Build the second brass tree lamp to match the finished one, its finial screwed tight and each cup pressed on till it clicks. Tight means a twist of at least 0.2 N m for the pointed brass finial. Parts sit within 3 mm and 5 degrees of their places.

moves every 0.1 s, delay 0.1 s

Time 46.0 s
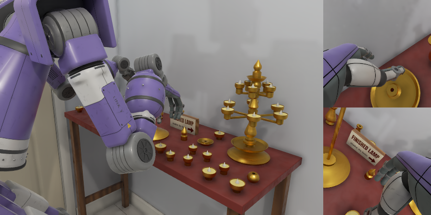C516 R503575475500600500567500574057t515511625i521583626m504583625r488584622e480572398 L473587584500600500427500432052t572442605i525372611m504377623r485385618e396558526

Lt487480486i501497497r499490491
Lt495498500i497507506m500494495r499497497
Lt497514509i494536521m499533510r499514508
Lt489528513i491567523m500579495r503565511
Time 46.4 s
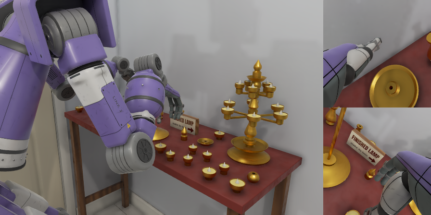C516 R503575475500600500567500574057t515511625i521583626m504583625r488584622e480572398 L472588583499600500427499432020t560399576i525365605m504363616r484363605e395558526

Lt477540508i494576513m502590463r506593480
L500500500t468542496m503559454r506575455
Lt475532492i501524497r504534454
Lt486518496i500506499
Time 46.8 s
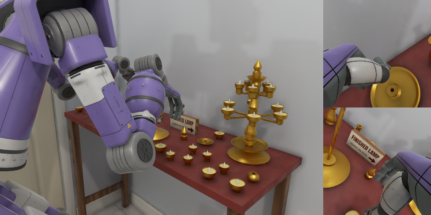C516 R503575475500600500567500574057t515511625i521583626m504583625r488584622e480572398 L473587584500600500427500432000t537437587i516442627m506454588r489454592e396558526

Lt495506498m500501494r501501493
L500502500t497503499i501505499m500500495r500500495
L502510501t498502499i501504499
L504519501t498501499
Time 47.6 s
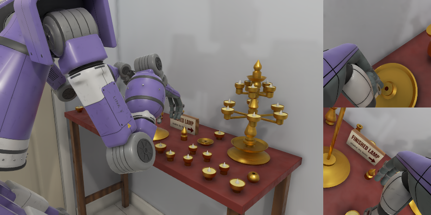C516 R503575475500600500567500574057t515511625i521583626m504583625r488584622e480572398 L474596584500600500427500432000t521456581i517452625m506456575r490460566e397559525

L499509500
L497508499
L493505497
L490503496
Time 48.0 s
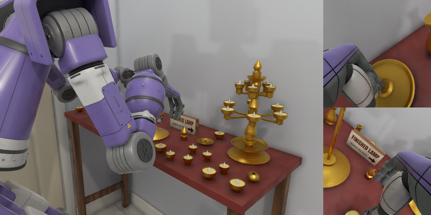C516 R503575475500600500567500574057t515511625i521583626m504583625r488584622e480572398 L474600584500600500427500432000t521456581i518452625m506456575r490460566e397560524

L487504496
L486504496
L485505495i500503499
L487503495
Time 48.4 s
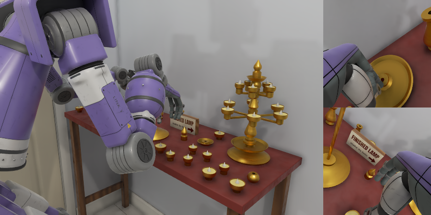C516 R503575475500600500567500574057t515511625i521583626m504583625r488584622e480572398 L469600583500600501427501432000t521456581i517451625m506456575r490460566e391562522

L493491497
L497482499
L499480501i500499500
L500483501
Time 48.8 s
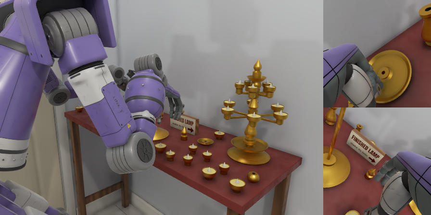C516 R503575475500600500567500574057t515511625i521583626m504583625r488584622e480572398 L466597581500600500427500432000t521456581i517453624m506456575r490460566e389562522

L500491500i500499500
Li500501500
Li500500501
hold
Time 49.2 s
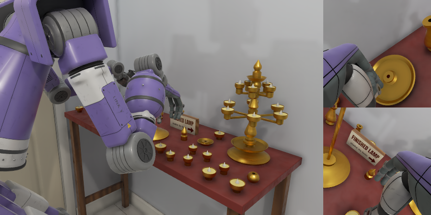C516 R503575475500600500567500574057t515511625i521583626m504583625r488584622e480572398 L466592581500600500427500432000t521456581i517452625m506456575r490460566e389561524

L500501499
L499508496
L498516493
L497518494
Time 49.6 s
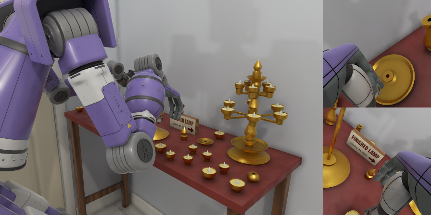C516 R503575475500600500567500574057t515511625i521583626m504583625r488584622e480572398 L466593581500600500427500432000t521456581i517453624m506456575r490460566e388562523

L497515496
L496511496
L495507496
L493503496
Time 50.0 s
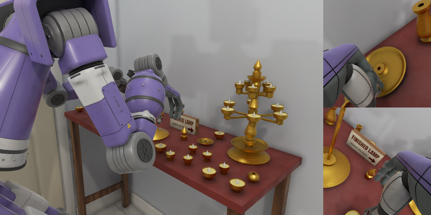C516 R503575475500600500567500574057t515511625i521583626m504583625r488584622e480572398 L465600578500600500426500432000t521456581i518453624m506456575r490460566e386564520

L490502495
L488500494
L486501492
L486501492i500501500
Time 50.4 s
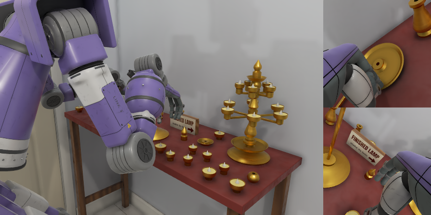C516 R503575475500600500567500574057t515511625i521583626m504583625r488584622e480572398 L461601576500600500427500432000t521456581i517451625m506456575r490460566e382565519

L487500493
L490497494
L495493497
L499486500i500503499
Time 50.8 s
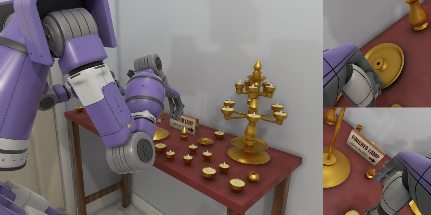C516 R503575475500600500567500574057t515511625i521583626m504583625r488584622e480572398 L456600573500600500427500432000t521456581i517451625m506456575r490460566e376566517

L503480502
L504479503i500501500
L504483502i500499500
L502490501
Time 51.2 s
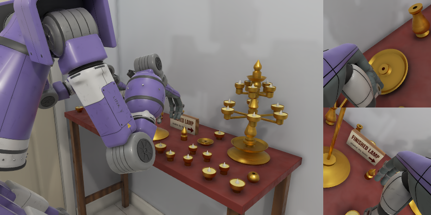C516 R503575475500600500567500574057t515511625i521583626m504583625r488584622e480572398 L456593574500600500427500432000t521456581i517453624m506456575r490460566e377565519

hold
hold
Li500498501
Lt501490506i501493502m499504495r500502494
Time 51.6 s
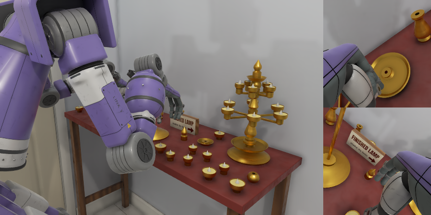C516 R503575475500600500567500574057t515511625i521583626m504583625r488584622e480572398 L456591574500600500427500432000t521456580i518454624m506456575r490460566e378564520

Lt501488507m499501492
Lt501488507i502493502m499501492r500502494
Lt499502513i502493502m500501493r500501497
Lt499511516i501493501
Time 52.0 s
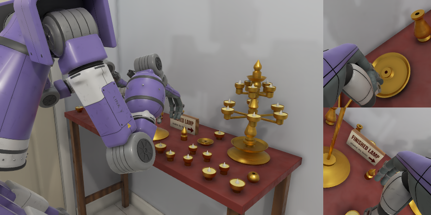C516 R503575475500600500567500574057t515511625i521583626m504583625r488584622e480572398 L456591574500600500427500432000t521448587i519442627m505458567r490462560e378564520

Lt498514516i501493501
Lt498514514i500493501
Lt498512512
Lt498511511i500493501
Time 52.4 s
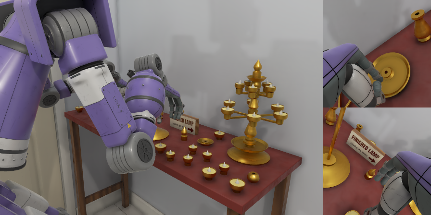C516 R503575475500600500567500574057t515511625i521583626m504583625r488584622e480572398 L456591574500600500427500432000t519463607i520437628m506460564r490462559e378564520

Lt498512510i500493501
Lt498512508i500493500
Lt498511507i500493500
Lt499508505i501493500
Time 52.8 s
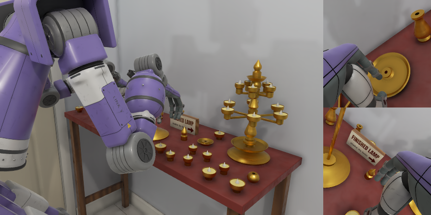C516 R503575475500600500567500574057t515511625i521583626m504583625r488584622e480572398 L456591574500600500427500432017t517477619i520431629m506460564r490462559e378564520

Rt500502500m500493500r500493500 Lt499506504
Rm499492502r499490501 Lt499505503i500493500
Rm500486497r498485498 Li500493500
Rm500486496r499485497 Li500493500
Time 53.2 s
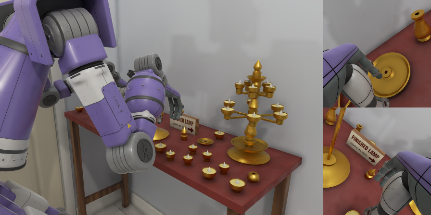C516 R503575475500600500567500574053t515512625i521583626m504577626r487577622e480572398 L456591574500600500427500432027t515486624i520428629m506460564r490462559e378564520

Rt500501500m501486495r500486496 Li500493500
Rm501487494r501487495 Li500493500
Rm501487494r502487494 Li500493500
Rm500488493r502488494 Li501493500
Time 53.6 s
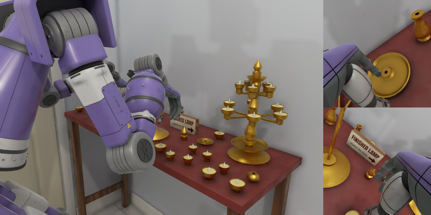C516 R503575475500600500567500574043t515513625i521583626m505559619r487559617e480572398 L456591574500600500427500432031t515487625i520422629m506460564r490462559e378564520

Rm500488492r502488493 Li501493499
Rm500489492r501489492 Li501493499
Rm501490491r501489492 Li500493499
Rm500490491r502490491 Li500493499
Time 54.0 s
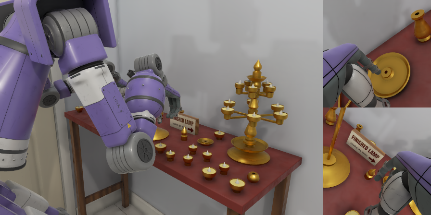C516 R503575475500600500567500574035t515513625i521583626m505544610r488544608e480572398 L456591574500600500427500432034t515487625i521417629m506460564r490462559e378564520

Rm500491490r503491491 Li500493499
R498500501m500492490r501492490 L500499501499501499500i500493499
R489502505501501501500m500493489r501492490 L501493508497502498500i500493499
R478504511501503502500m500493489r500493490 L502487517494504496500i500493499
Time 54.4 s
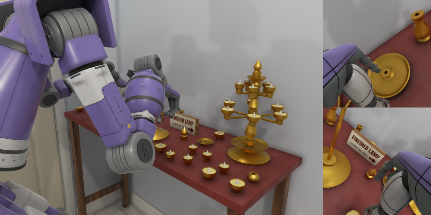C516 R503575475500600500567500574030t515513625i521583626m505533597r491532596e480572398 L457590574501600499426500433036t515487625i521412629m506460564r490462559e378564520

R466507517502505502500m500495490r501494489 L503488527491507494500i501493499
R457509522503506503500m500498492r501495489 L503493535488509492500i501493498
R452510524503506503500m500500494r500497491e478507518 L503503537487509492500i501493498
R452510524503506503500m500501495r500499493e485504517 L503512533488507493500i500493498
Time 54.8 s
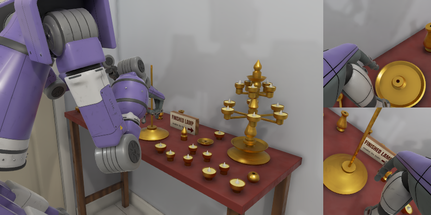C516 R487578483496600503572501569027t515513625i521583626m505527585r492525582e471576404 L458586586509598483419498442039t515487625i522405627m506460564r490462559e382557528

R454510526503506503500m500501496r500501495e480503520 L503513524492505495500
R455510530503506504500m500501496r500501496e472503524 L502510517495504496500i500493498
R461510537503506504500m500502496r500502496e471501528 L501506509498502498500
R469511542503506504500m500502496r500502496e483497532
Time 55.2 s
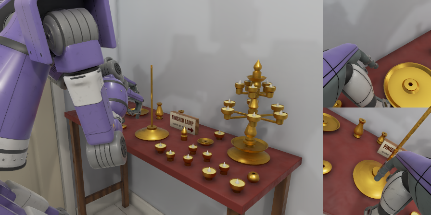C516 R467582496492599508578501562028t515513625i521583626m505529579r492525576e462577413 L459591595514595471414497448042t515487625i521401626m506460564r490462559e392548536

R478510549504506503500m500502496r500502496e502492537 L500501500
R488509552504506503500m500502496r500502496e516486540
R498508553504506503500m500502496r499502496e523481540
R506507553505506503500m500502496r499502496e525477539
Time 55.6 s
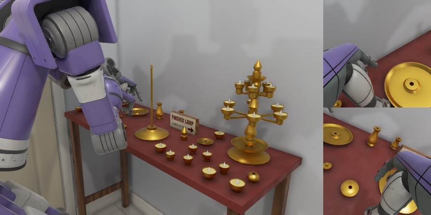C516 R459587517489598514584502554029t515513625i521583626m505531574r492528570e461574429 L459591595514595471414497448042t515487625i522400626m506460564r490462559e393548536

R513506553505506503500m500502497r499502496e524473538
R517505553504506503500m500503497r500502497e523469538
R520504551504506503500m500503497r500503497e520466536
R523503550505506503500m500503497r500503497e517464535
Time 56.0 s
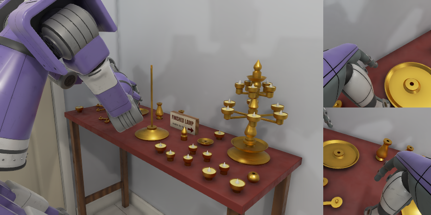C516 R464590540487597520588502547031t515513625i521583626m505535570r491530565e470562447 L459591595514595472415497448042t515487625i522399626m506460564r490462559e392548536

R524503547505506503500m500503497r500503497e512462533
R522503541504505503500m500503497r500503497e505463530
R518501532504504502500m500503497r499503497e501469524
R513500522503503501500r499503497e499477517
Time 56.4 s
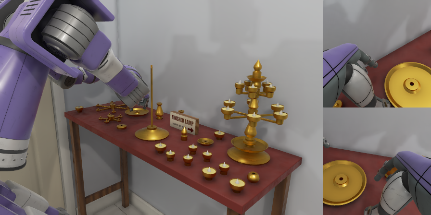C516 R473591560485595526592503539033t515513625i521583626m505539566r491534561e474546461 L459591595514595472415497448042t515487625i522399626m506460564r490462559e392548536

R507500511r499503498
R503499503
hold
hold
